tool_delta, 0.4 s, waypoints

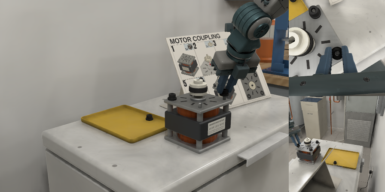R 219 262 941, -13 86 50, 97 0 26, 18. Camera 423, -1 29 96, 100 2 0

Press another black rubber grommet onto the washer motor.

R494501510500500500494
